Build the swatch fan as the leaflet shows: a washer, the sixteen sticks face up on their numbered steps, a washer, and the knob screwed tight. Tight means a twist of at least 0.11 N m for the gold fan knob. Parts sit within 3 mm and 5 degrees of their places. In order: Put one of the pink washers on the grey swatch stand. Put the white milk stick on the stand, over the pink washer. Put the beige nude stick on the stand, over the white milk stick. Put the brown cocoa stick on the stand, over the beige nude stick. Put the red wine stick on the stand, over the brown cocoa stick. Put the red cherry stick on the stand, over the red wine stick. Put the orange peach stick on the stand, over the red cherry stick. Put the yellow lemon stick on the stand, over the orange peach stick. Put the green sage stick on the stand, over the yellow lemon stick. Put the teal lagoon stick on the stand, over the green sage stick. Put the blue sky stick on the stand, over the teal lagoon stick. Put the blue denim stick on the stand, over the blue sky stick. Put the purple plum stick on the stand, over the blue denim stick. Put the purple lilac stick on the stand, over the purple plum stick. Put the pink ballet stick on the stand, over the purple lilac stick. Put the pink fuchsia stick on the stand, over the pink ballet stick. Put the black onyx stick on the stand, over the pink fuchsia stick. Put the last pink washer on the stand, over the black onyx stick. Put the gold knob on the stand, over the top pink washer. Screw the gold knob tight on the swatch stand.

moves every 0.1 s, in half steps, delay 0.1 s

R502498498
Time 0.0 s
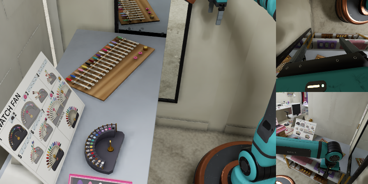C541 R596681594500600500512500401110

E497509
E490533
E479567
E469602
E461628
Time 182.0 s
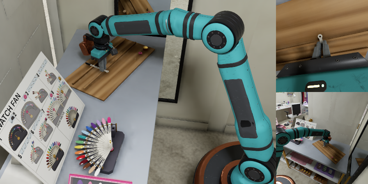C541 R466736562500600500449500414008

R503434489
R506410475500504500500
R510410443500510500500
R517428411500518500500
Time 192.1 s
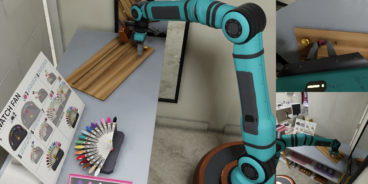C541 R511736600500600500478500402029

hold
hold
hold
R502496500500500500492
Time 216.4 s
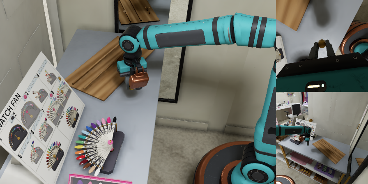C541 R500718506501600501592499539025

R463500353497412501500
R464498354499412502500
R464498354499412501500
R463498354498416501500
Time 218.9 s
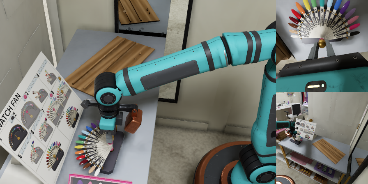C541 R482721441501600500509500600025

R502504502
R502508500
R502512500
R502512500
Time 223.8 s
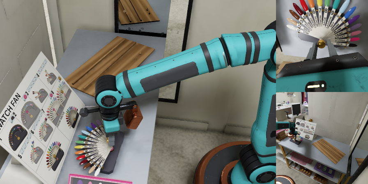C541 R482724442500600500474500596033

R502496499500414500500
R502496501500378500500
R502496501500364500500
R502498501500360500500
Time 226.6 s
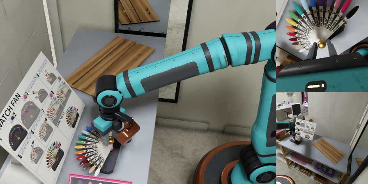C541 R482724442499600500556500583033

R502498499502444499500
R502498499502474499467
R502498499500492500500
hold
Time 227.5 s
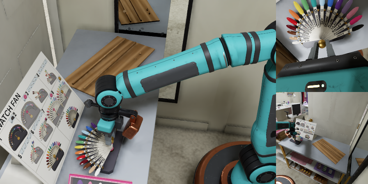C541 R482724441500600500539500592025

R503498501500634500500
R503498501500640500500
R501498501500640500500
R502498501499640502500
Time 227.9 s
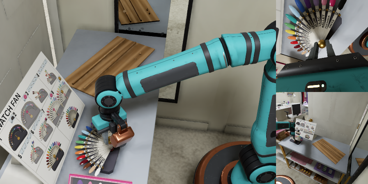C541 R482724441500600500593500536025

R502498501499640502500
R502498500500640500500
R502498500500642500500
R500498500500640500500
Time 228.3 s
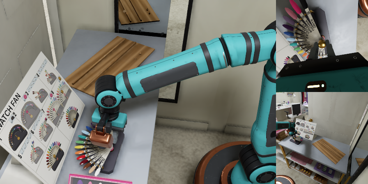C541 R482724441500600500594500465025

R501498502501640502500
R501498502501640502500
R502498501500642500500
R502498501500642500500
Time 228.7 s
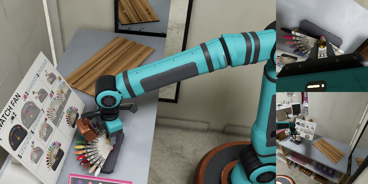C541 R482724441500600500538500408025

R502498501500640500500
R500498500502640502500
R500498502502640502500
R501498502500640500500
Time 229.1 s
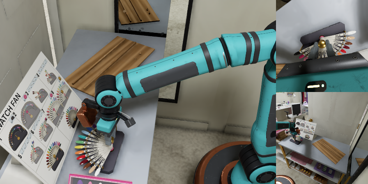C541 R482724441500600500449500414025

R501498502500640500500
R501498501500640500500
R502498501502640501500
R502498501500642500500
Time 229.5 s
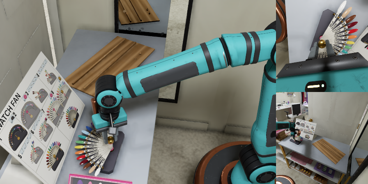C541 R482724441500600500405500470025

R502498502500642500500
R502498502500640500500
R500498502500640500500
R501498502500640500500
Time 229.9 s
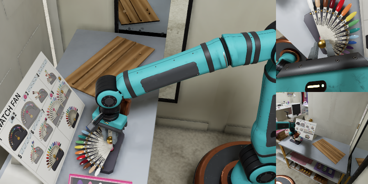C541 R482724441499600500413500550025

R501498502500630500500
R501498501500602500500
R502498501500568500500
hold
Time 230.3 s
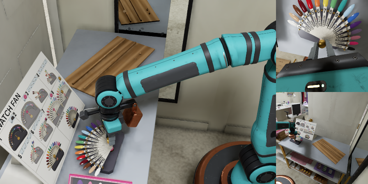C541 R482724441500600500470500595025

hold
hold
hold
R502498500500500500510
R502498500500500500508
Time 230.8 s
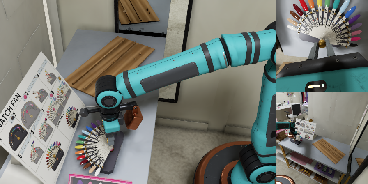C541 R482724441500600500475500597025

hold
hold
R502498500500484500500
R502498500500442500500
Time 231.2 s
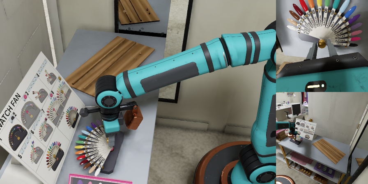C541 R482724441500600500474500597033

R502498501500398500500
R502498501500370500500
R502496501500362500500
R500496500500360500500
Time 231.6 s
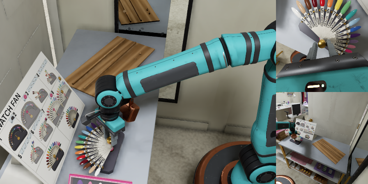C541 R482724441500600500427500569033

R502498499500360500500
R502498499501360502500
R502498500500360502500
R502496500500360502500
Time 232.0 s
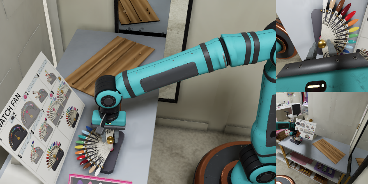C541 R482724441500600500400500493033

R502498500500360500500
R502498501500360500500
R502498501500360500500
R503498500500360500500
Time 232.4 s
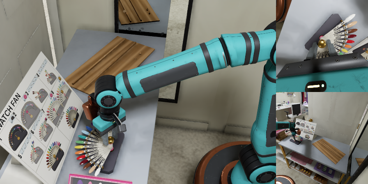C541 R482724441500600500437500422033

R503498501500360500500
R502498499500360500500
R502498500500360500500
R502498500500360502500
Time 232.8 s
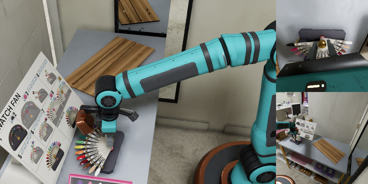C541 R482724441500600500514500401033

R502498500500360502500
R502496501500360500500
R500496500500360500500
R500498500500360500500
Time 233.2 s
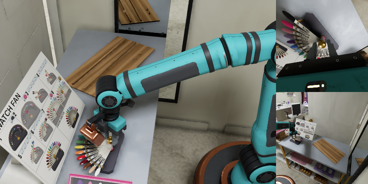C541 R482724441500600501582501443033

R500498500499360498500
R502498501499360498500
R502498500500360500500
R502498500500360500500
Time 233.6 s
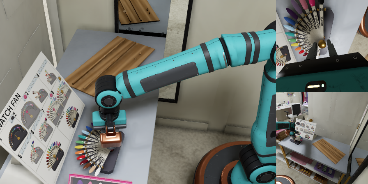C541 R482724441500600500595500532033

R502498501500360500500
R502498501500366500500
R501498499500390500500
R502496499500422500500
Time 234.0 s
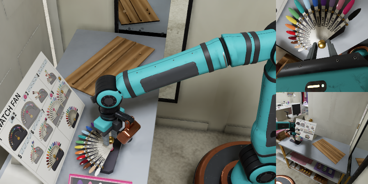C541 R482724442500600500552500586033

R502496499502458499500
R503498501502482499467
hold
R502498499
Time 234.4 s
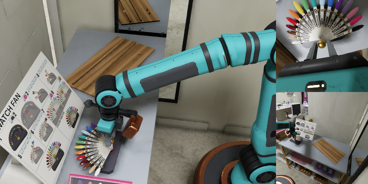C541 R482724441500600500527500596025

hold
R502498499500508500500
R502498499500546500500
R502498501500590500500
R503498501500624500500
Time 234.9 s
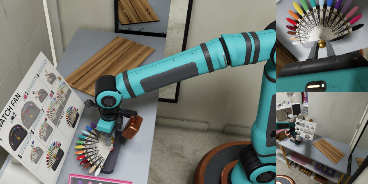C541 R482724441500600500533500594025

R503498501498636501500
R501498502498640501500
R502498501500640500500
R502498501500640500500
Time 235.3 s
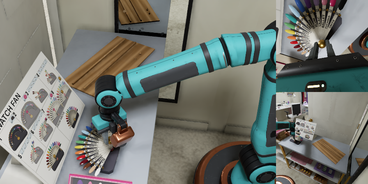C541 R482724441500600500593500536025

R502498501500640500500
R502498500500640502500
R500498500500640502500
R500498500500640500500
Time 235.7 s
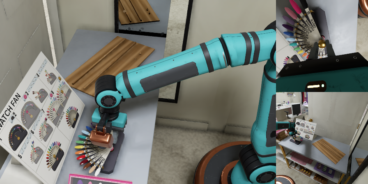C541 R482724441500600500594500466025

R500498500500640500500
R500498500501640501500
R500498500502640501500
R500498500502640501500
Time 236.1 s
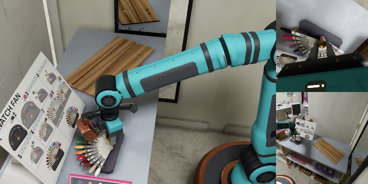C541 R482724441500600500539500408025

R500498500500640500500
R500498500500640500500
R500498502500640502500
R501498502501640502500
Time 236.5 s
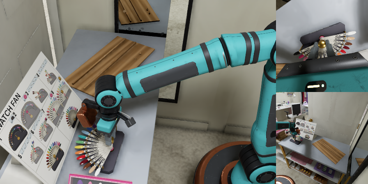C541 R482724441500600499459500409025

R501498502501640502500
R501498501500640500500
R502498501500640500500
R502498501500640500500
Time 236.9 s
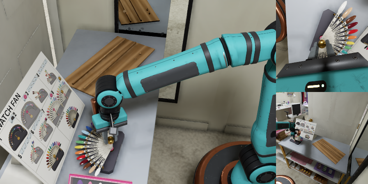C541 R482724441500600500405500468025

R502498502500640500500
R500498502500640500500
R501498502500640500500
R501498502500640500500
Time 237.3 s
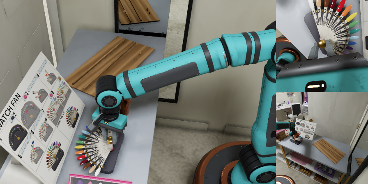C541 R482724441499600500412500548025

R501498502500618500500
R502498501500588500500
R502498501500552500500
hold
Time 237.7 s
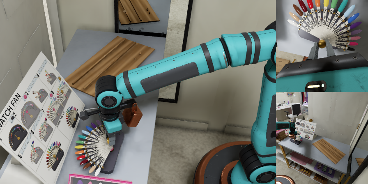C541 R482724441500600500465500594025

hold
R502498500500502500500
hold
hold
R502498500500500500510
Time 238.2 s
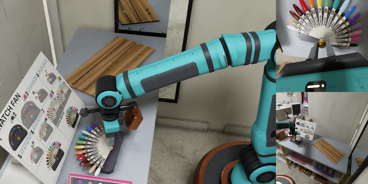C541 R482724441500600500476500597025

R502498500500500500508
hold
hold
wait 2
R502498500500486500500
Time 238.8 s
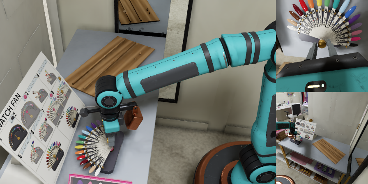C541 R482724441500600500476500597033

R502498500500446500500
R502498501500402500500
R502498501500372500500
R502498501500362500500
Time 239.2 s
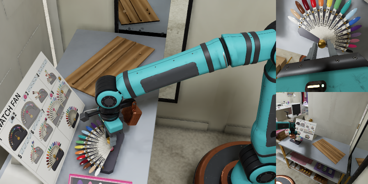C541 R482724441500600500444500583033

R500498500500360500500
R502496499500360500500
R502496499500360500500
R502496499501360502500
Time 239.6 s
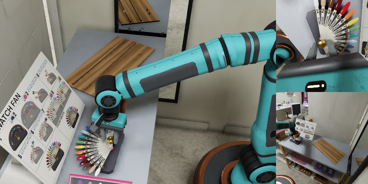C541 R482724441500600500401500516033

R502498500500360502500
R502498500500360502500
R502498501500360500500
R502498501500360500500
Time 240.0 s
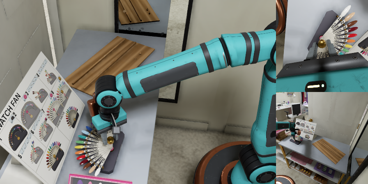C541 R482724441500600500428500431033

R503498500500360500500
R503498501501360502500
R502498499501360502500
R502498500500360500500
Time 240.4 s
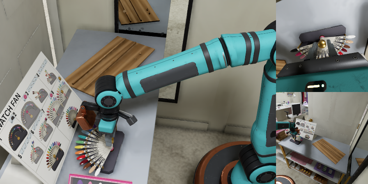C541 R482724441500600500492500400033

R502498500500360500500
R502498500500360500500
R502496501500360500500
R500496500500360500500
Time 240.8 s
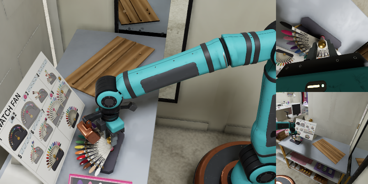C541 R482724441500600500567501426033

R500498500500360500500
R500498500500360500500
R503498501500360500500
R502498500500360498500
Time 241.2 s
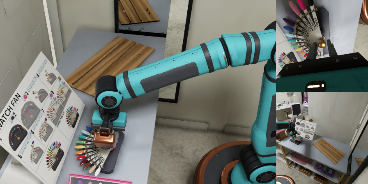C541 R482724441499600500600501510033

R502498500500360498500
R502498501501360498500
R502498501500364500500
R503498500500388500500
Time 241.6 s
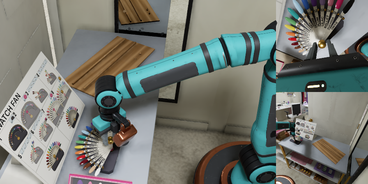C541 R482724441500600500568500573033

R502498499500418500500
R502498499500454500500
R500496500500480500467
hold
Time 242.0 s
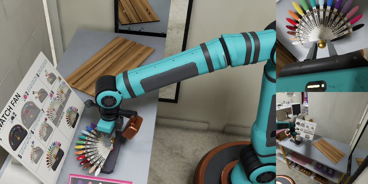C541 R482724441500600500528500596032

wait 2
R502498499500506500500
R502498499500542500500
R502498499500586500500
R503498501500622500500
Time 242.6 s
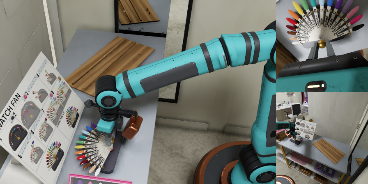C541 R482724441500600500533500595025

R501498502500636500500
R501498502500640500500
R502498501500640500500
R502498501500640500500
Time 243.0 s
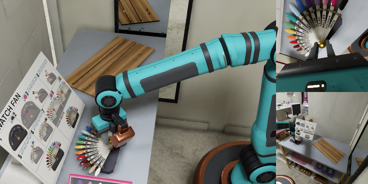C541 R482724441500600500592500538025

R502498501500640500500
R502498500500640500500
R500498500500640500500
R500498500500640500500
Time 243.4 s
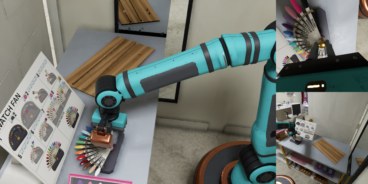C541 R482724441500600500595500468025

R500498500500640500500
R500498500500640500500
R500498500500640500500
R500498500500640500500
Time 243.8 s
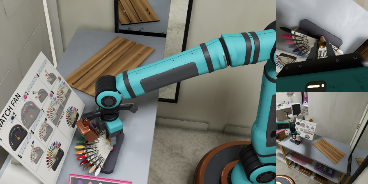C541 R482724441500600500541500409025

R500498500500640500500
R500498500500640502500
R500498502500640502500
R501498502501640502500
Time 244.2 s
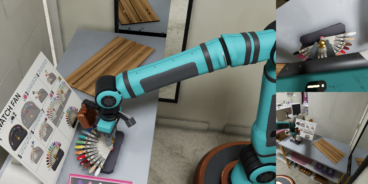C541 R482724441500600500461500408025

R501498502500640500500
R501498501500640500500
R502498501500640500500
R502498501500640500500
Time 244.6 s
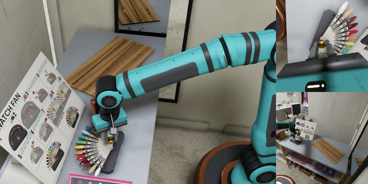C541 R482724441500600500406500466025

R502498500500640500500
R500498502500640500500
R501498502500640500500
R501498502500640500500
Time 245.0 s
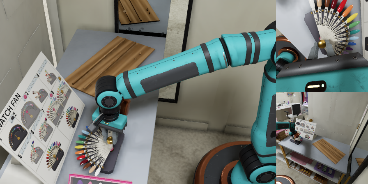C541 R482724441500600500411500546025

R501498502500622500500
R502498501500592500500
R502496501500556500500
hold
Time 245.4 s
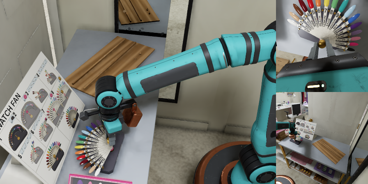C541 R482724441500600500465500594025

hold
hold
hold
R502496500500500500510
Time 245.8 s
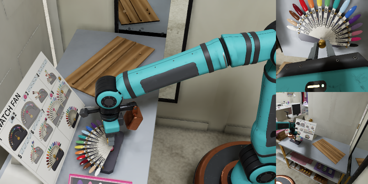C541 R482724441500600500476500597025

R502496500500500500508
hold
hold
R502500500500490500500
